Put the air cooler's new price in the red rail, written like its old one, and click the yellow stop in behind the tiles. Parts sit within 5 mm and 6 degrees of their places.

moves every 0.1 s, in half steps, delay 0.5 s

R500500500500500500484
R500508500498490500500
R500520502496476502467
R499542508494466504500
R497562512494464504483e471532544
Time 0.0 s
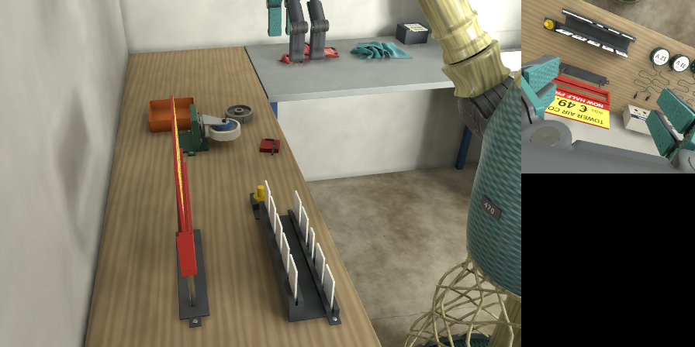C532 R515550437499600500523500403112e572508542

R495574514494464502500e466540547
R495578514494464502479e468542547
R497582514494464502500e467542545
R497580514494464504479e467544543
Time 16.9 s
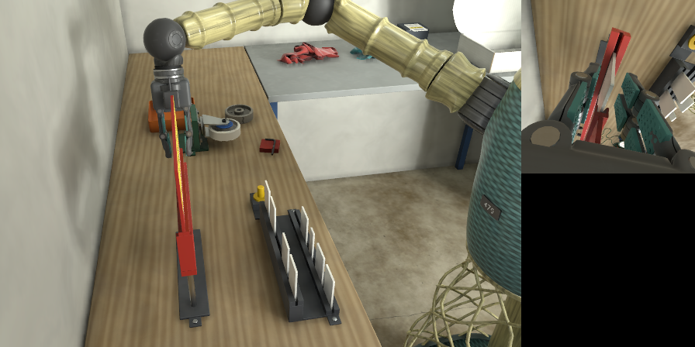C532 R455624487505597474598500518030e540570584

R582478518e540500555
R599510510e545510563
R600538500e539520557
R596554493
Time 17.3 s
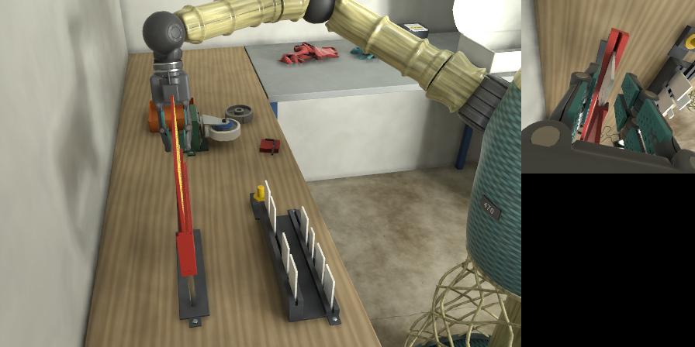C532 R456617489505597474598500518030e542567586

R589566487
R585570483
R581570482
R575568484e510526521
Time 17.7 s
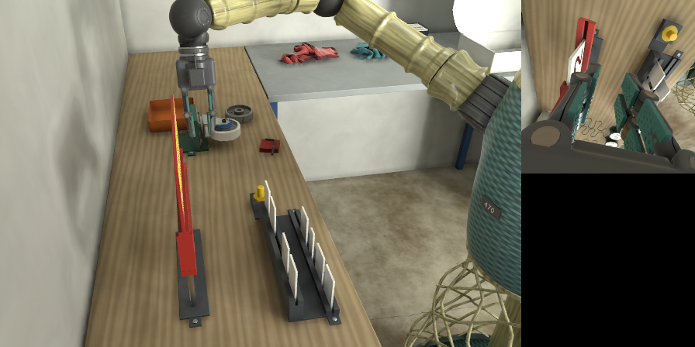C532 R476616492504597474598501518030e551569598

R559552487e505522516
R539534491500500500500e505514512
R522516494
R508506497
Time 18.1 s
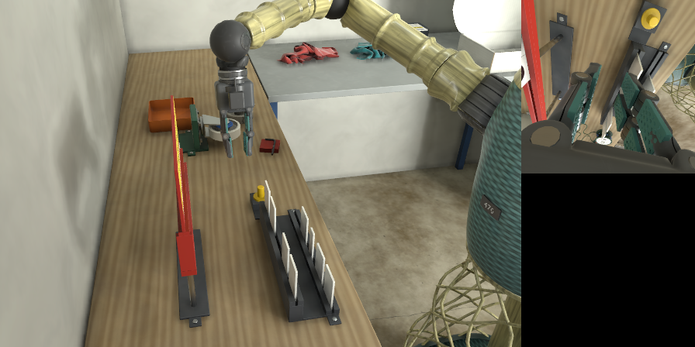C532 R493629489504597474598500518030e556572606

hold
hold
hold
hold
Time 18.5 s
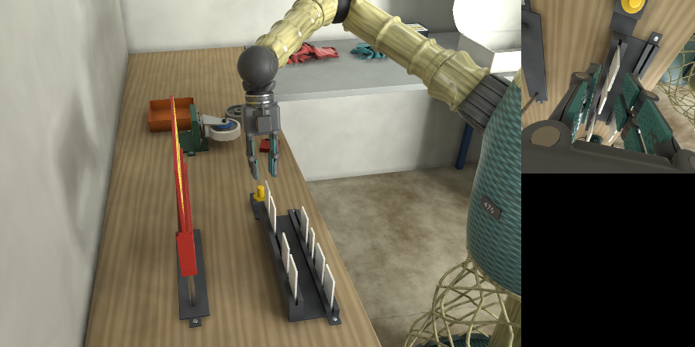C532 R504640487504597475598501518030e557576608

R502520498
R502540500
R500546500
R500538500
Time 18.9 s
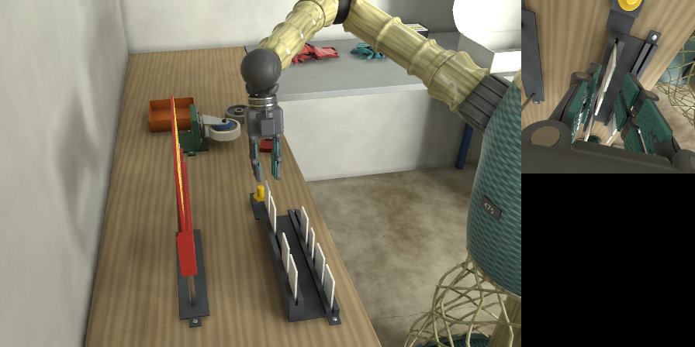C532 R504640487504597474598500518030e557576608

R502522498
hold
hold
R500498500500500500470
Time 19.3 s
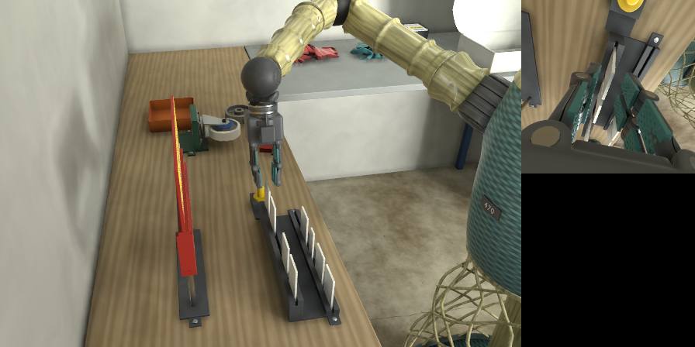C532 R504647487505597475598500518030e556578608

hold
hold
hold
hold
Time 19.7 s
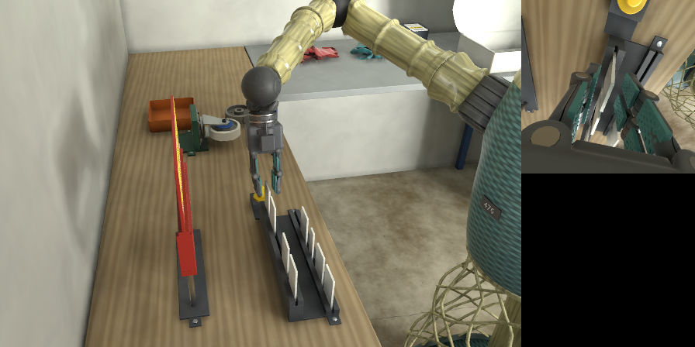C532 R505650487504597475598500518030e556578608

hold
R500476500
R498448500e506488500
R482422501e504480494
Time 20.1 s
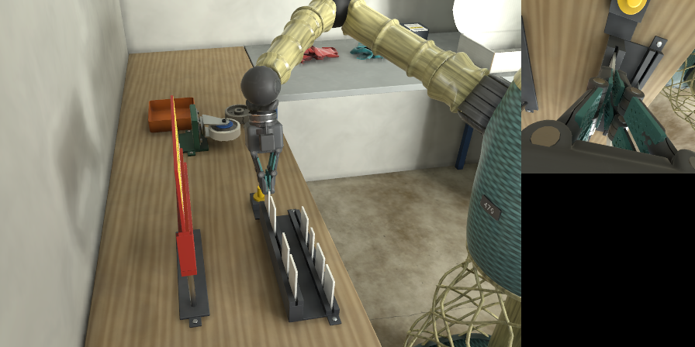C532 R504649487504597474598500518003e556578608

R460408503e499474488
R439414513
R424428524
R415442541
R412456551
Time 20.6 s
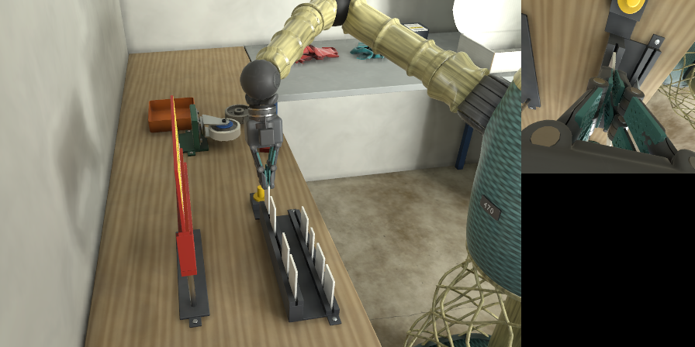C532 R504642487504597474598500518003e557576608

R406468550e485502485
R399480540e472502472
R395494520e463498459
R398502504e456496447
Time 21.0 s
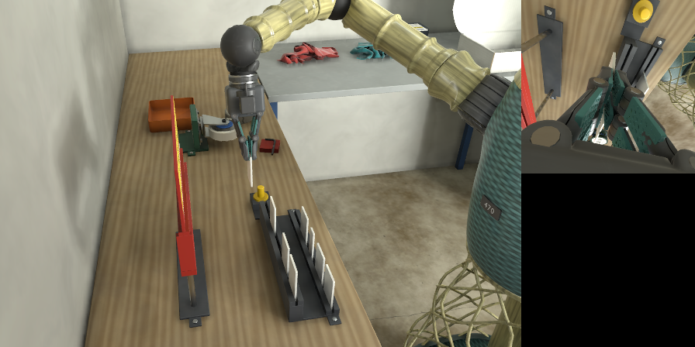C532 R490624492505597474598500518003e555571605

R419508494e460500451
R445508490
R473506492
R494502496
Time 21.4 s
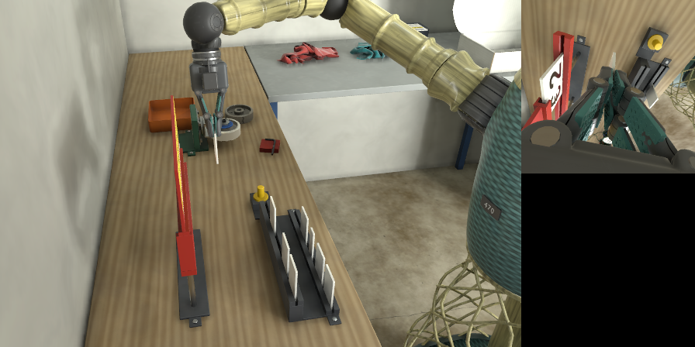C532 R468618502505596474598499518003e550571599

hold
hold
R500516498
R502528496
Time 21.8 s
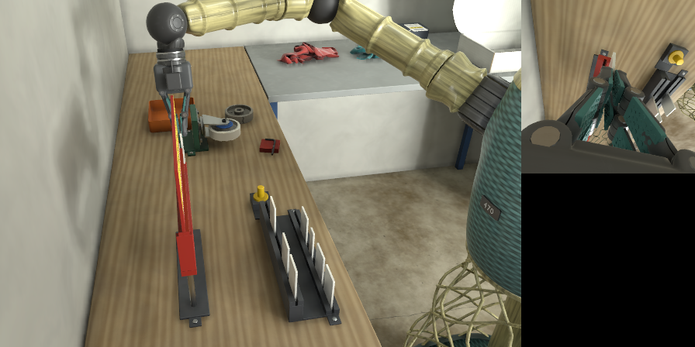C532 R453619501505597475598499518003e543571590

R503522484
R505506467
R510498451
R512498445e486496477
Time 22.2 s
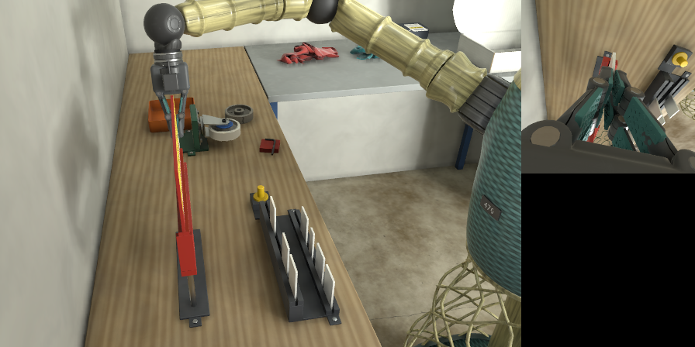C532 R453620501504597475598500518003e543571591

R510500453
R505500467
R503500482
hold
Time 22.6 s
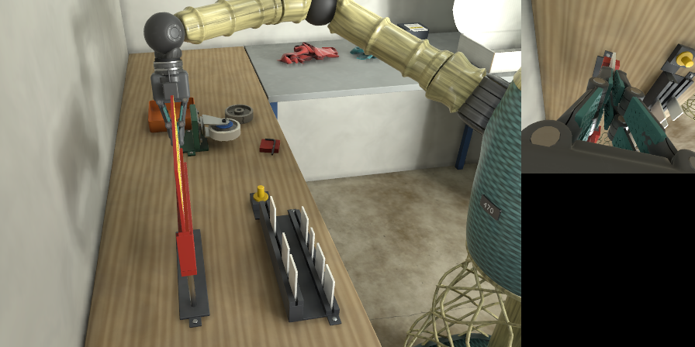C532 R454624495505597475598500518003e542570588

hold
hold
hold
R502498498500500500524
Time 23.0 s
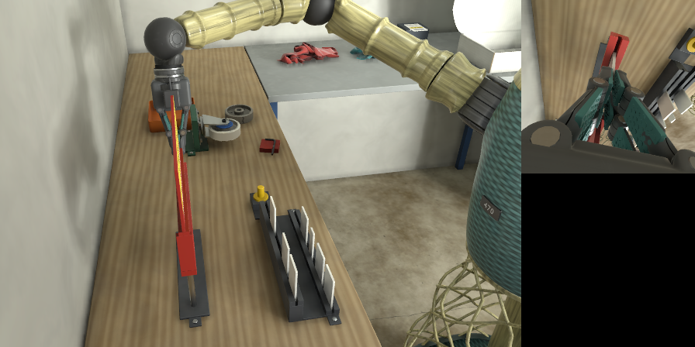C532 R455624487505597475598500518003e540570584

hold
hold
R500500500
R500496500
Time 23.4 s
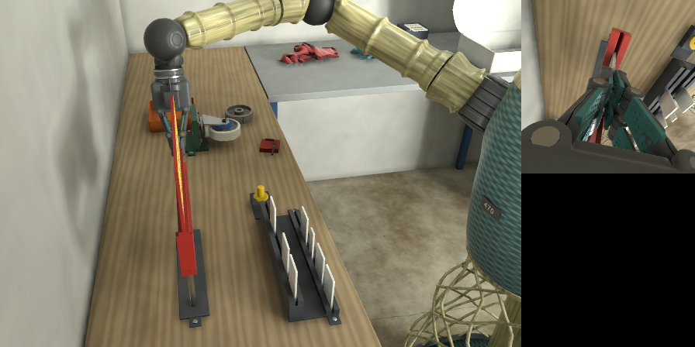C532 R455624487505597474598500518003e540570584

R500478506
R503456512
R525446516
R554450518e531488538
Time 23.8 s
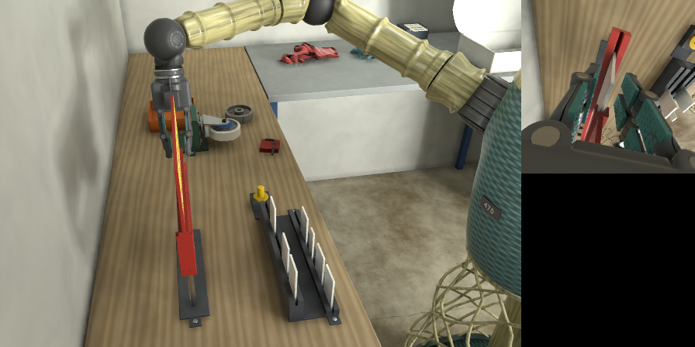C532 R455623487505597474598500518030e540570584

R583474514e538498551
R600500500e540502553
R603520482e533504542
R600530464e520504527
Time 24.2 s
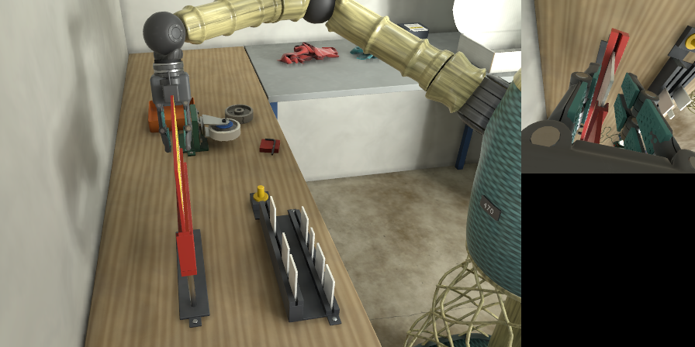C532 R455617489504597474598500518030e542567586

R595538453e511502513
R590540447e502502504
R588542445
R586542443
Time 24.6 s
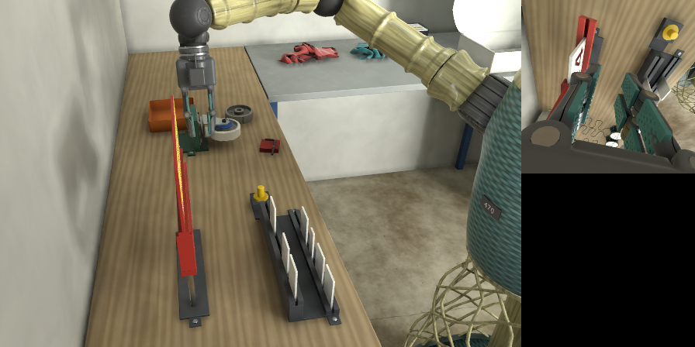C532 R474614491504597474598501518030e551567597

R588542443
R588542443e489492483
R586546445e484496479
R580554450e482496473
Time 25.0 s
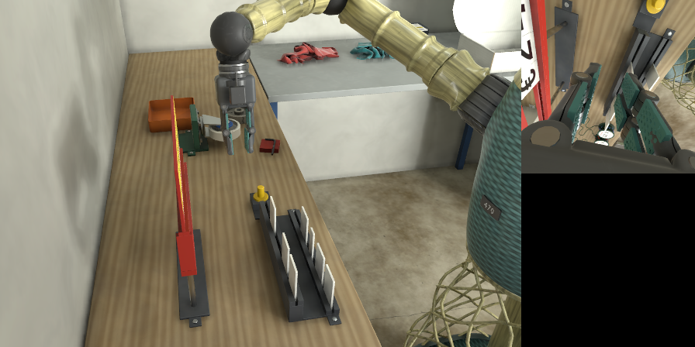C532 R494622480504597474598501518030e552567599

R569568457500500498500e478502472
R557574463e474508472
R538564475e476512476
R521546486
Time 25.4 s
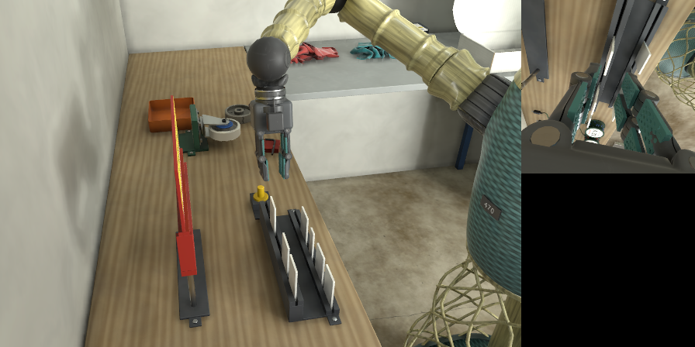C532 R513631468504597475598501518030e550565595

R510524493
R504508498
hold
hold
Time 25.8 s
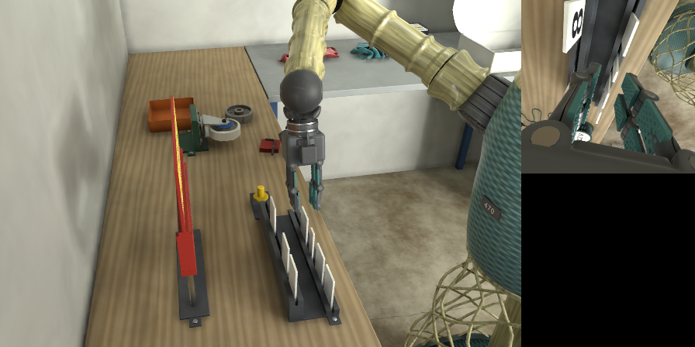C532 R527645460505597475598500518030e545565589

hold
hold
R500518498
R500538498
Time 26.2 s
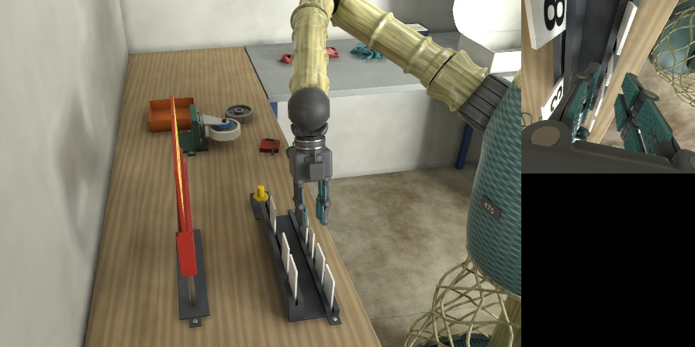C532 R529650458505597474598500518030e544566588

R500544500
R500536500e490516497
R502520500e494512498
Re498504498
hold
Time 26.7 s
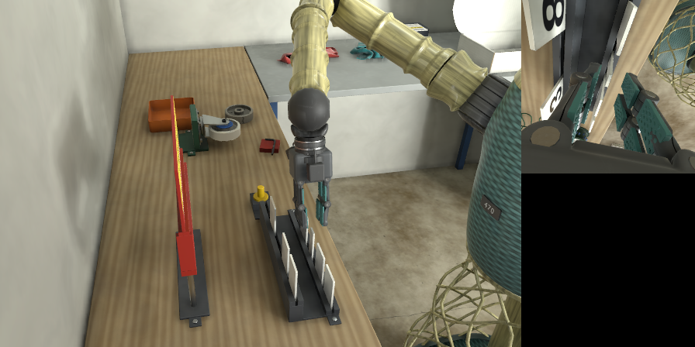C532 R529653458505597474598500518030e543567588

R500500500500500500470
R500500500
hold
hold
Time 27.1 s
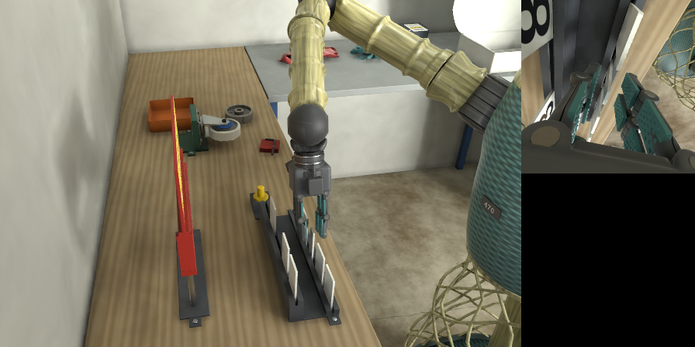C532 R529659458505597474598500518030e542569587

hold
hold
R500478498
R500450498
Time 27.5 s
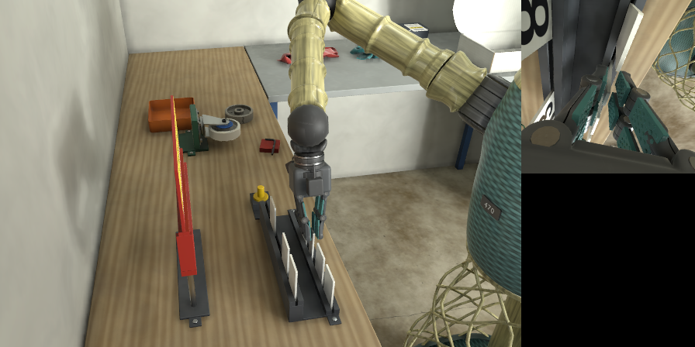C532 R529659458505597474598500518003e542569587

R494422500e519476511
R486404501e521474510
R470398502e521472506
R456402507e518476505
R443414520e517488511
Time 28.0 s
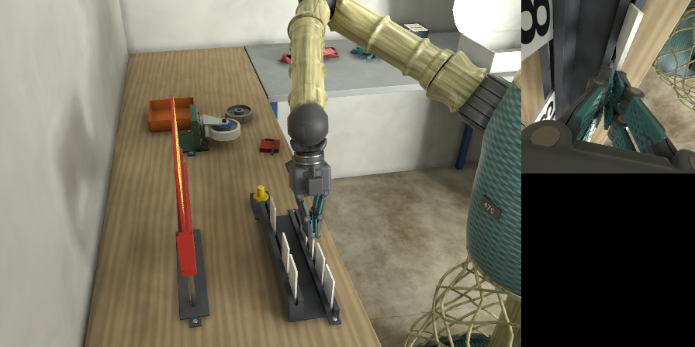C532 R528656458505596474598500518003e543567588

R435430535e516498519
R426454554e516510527
R421474566e517518533
R421486572e515524533
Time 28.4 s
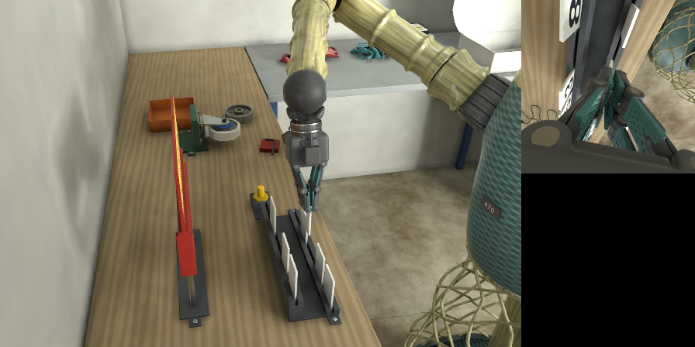C532 R524635459505597474598500518003e548562590

R422488574e512524529
R424490574e512520525
R424490574e510516519
R421490572e505516514
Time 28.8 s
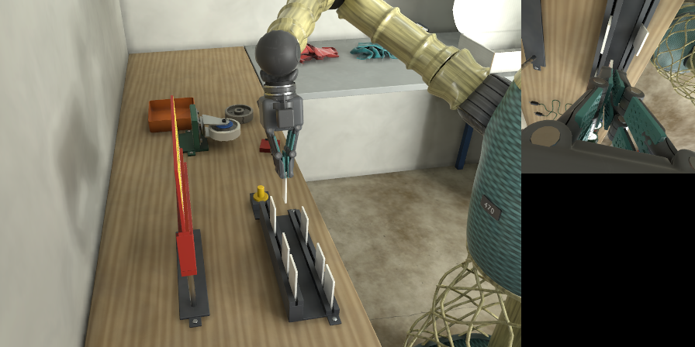C532 R509622469505596474598499518003e551563596

R417490569e501514508
R410494559e490510495
R405500545e478504480
R400506524e465502463
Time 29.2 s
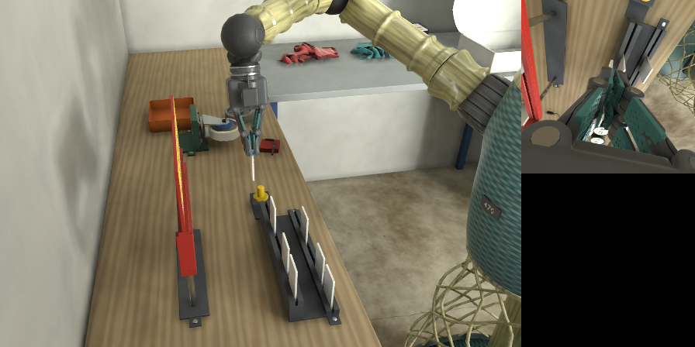C532 R490619487505596474598499518003e554568601

R402510506
R421512494
R447510490
R475504492500500504500
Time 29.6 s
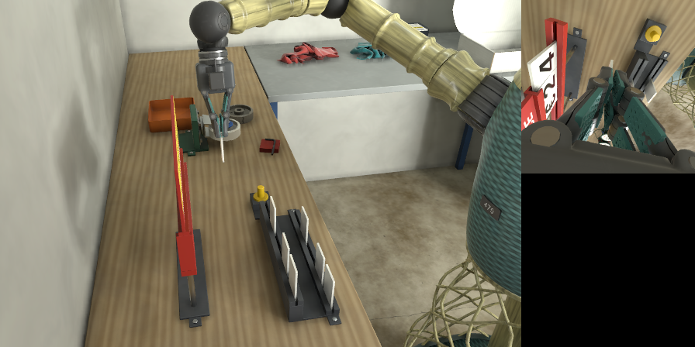C532 R470617501506596474598499518003e552571600

hold
hold
hold
R500516500
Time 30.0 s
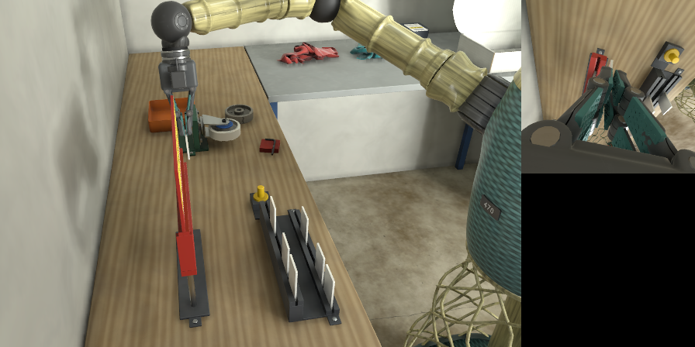C532 R454619502506597475598499518003e544570591

R500528498
R503522484
R507506465e489502487
R510500451e486498479
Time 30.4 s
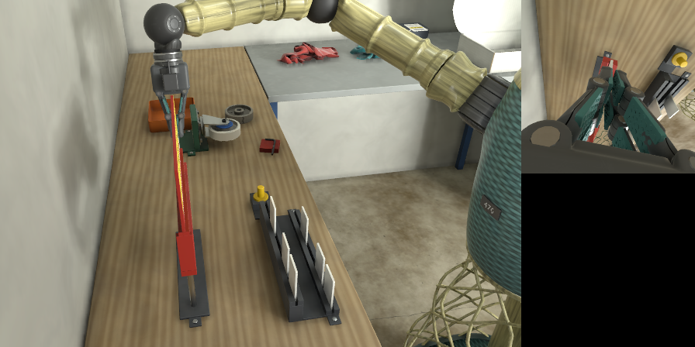C532 R453620501505597475598500518003e544570591

R512500445e486494475
R510500451e488492477
R507500463e491494483
R504500480e495498492
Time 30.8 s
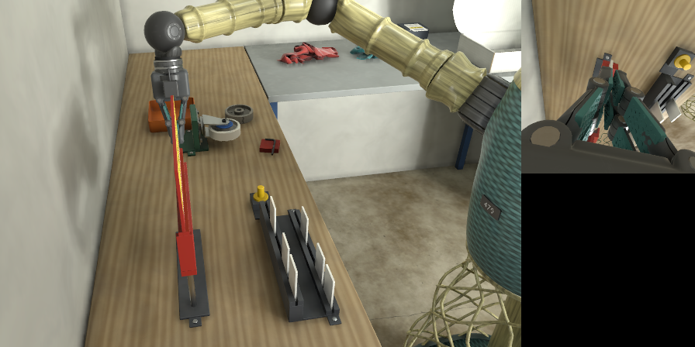C532 R453623499505597475598500518003e542571589

hold
hold
R500500500
hold
